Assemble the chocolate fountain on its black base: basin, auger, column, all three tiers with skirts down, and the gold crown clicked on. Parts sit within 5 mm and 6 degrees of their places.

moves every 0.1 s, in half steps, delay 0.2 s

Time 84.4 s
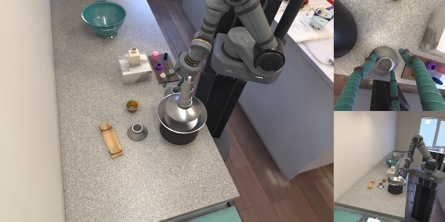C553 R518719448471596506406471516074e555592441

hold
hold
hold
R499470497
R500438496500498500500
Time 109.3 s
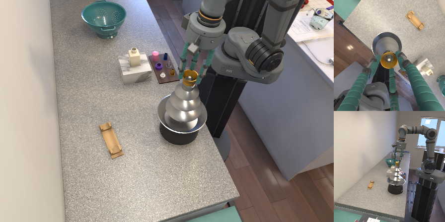C553 R526645399490600498406490468052e585576427

R500508500
hold
R498498499
R500482500
R500472500
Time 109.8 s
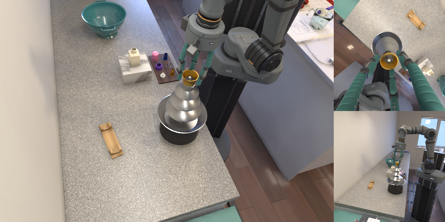C553 R525646399491600499406491468065e585576426

R500480500
R500492500
hold
R500500500500500500472
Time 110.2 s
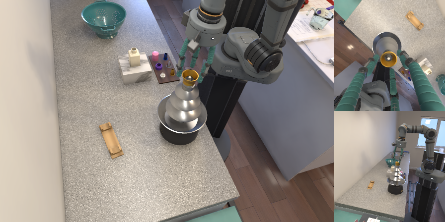C553 R526642399491600498406491468065e584576426

hold
hold
hold
hold
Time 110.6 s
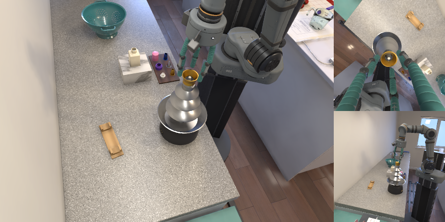C553 R526642399491600498406491468058e584576426

hold
hold
R500506500
R500514500
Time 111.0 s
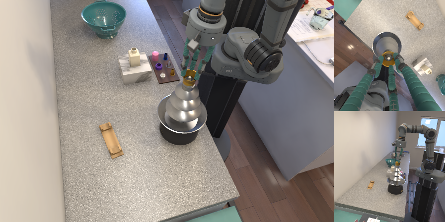C553 R526642399491600498406491468037e584576426

R500516500
R500516500
R498520499
R498524499
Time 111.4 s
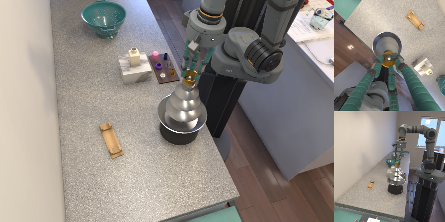C553 R526643399491600498406491468037e584576426

hold
hold
R498524499
hold
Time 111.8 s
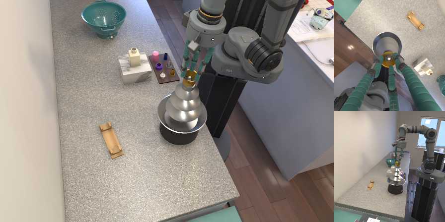C553 R526643399491600498406491468037e584576426

R500522500
R498510499
R498496499502500501529
R498494499
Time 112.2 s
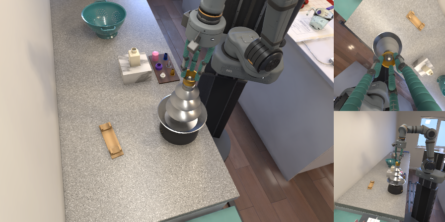C553 R526643399492600498406491468037e584576426

hold
hold
hold
hold
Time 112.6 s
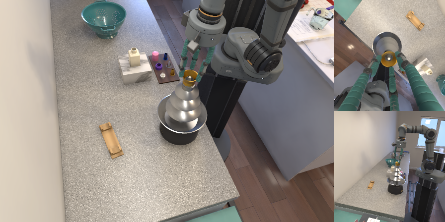C553 R526642399491600498406491468054e584576426

R498502499
R500516500
R502530501
R500524500
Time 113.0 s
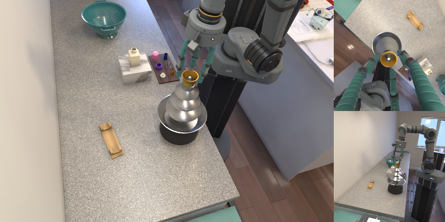C553 R526644399491600498406491468066e584576426

hold
hold
R500500500500500500477
hold
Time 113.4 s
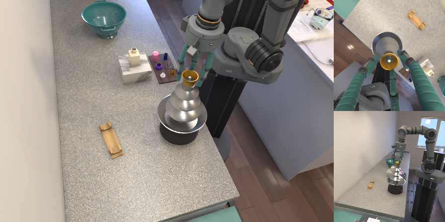C553 R526647399491600498406491468066e585576426

R500500500
hold
hold
hold
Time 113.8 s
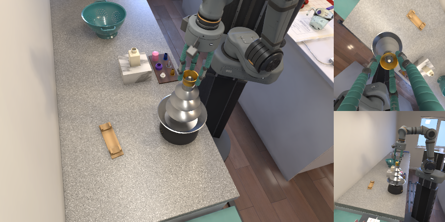C553 R526647399491600498406491468053e585576426

hold
R500498500
R500496500
R500494500
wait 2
R500496500
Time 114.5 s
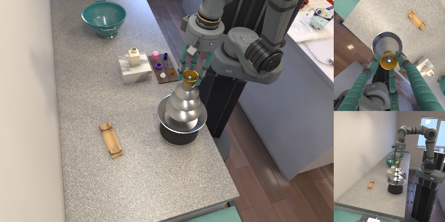C553 R526646399491600498406491468052e585576426

hold
hold
R499500502
R499504502500500500518
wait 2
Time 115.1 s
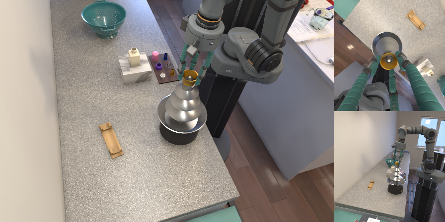C553 R525647399491600498406491468054e584576426

hold
hold
hold
R502496501500500500530
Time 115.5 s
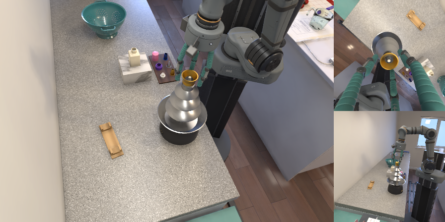C553 R525647399491600498406491468070e584576426

R504478502
R509454505498500504500
R525438513494500512500
R541432521489500521500
R554430526488500528500
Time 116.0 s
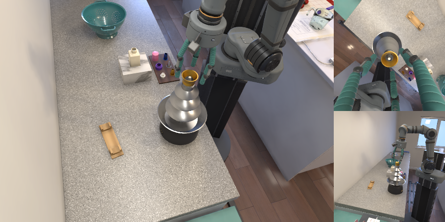C553 R526642400490600498406490468084e586575427

R553432525488500528500e605502545
R541446521492500520500e582502533
R528460515495500513500e552498526
R512480508e523498516
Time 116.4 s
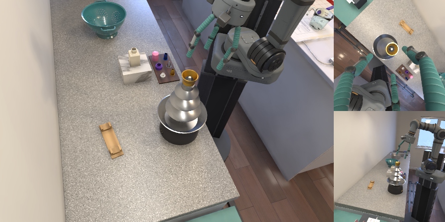C553 R536627404472595489410470470100e607575437

R503494504
hold
R499502497500500500500
hold
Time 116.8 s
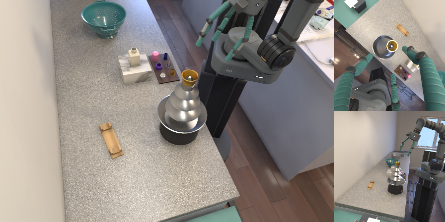C553 R540621407466593487412464470100e614575441

hold
hold
hold
hold
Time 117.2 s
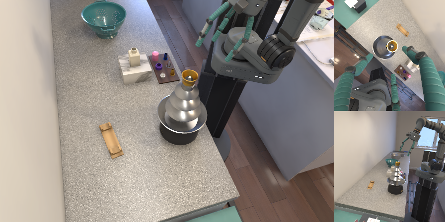C553 R540621407466593487412464470100e614575441

hold
hold
hold
hold
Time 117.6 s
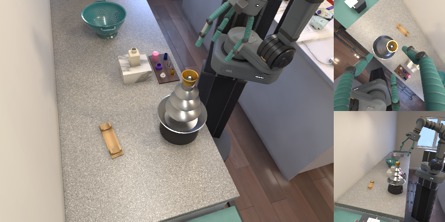C553 R540621407466593487412464470100e614575441

hold
hold
hold
hold
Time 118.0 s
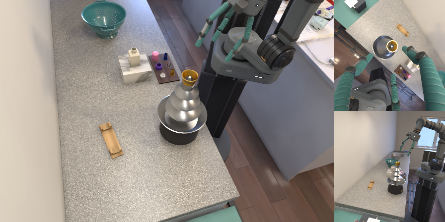C553 R540621407466593487412464470100e614575441

hold
hold
hold
hold
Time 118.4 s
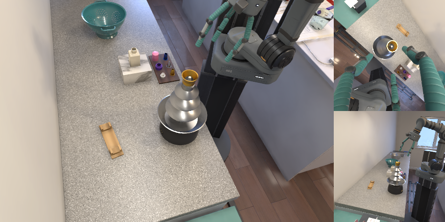C553 R540621407466593487412464470100e614575441

done
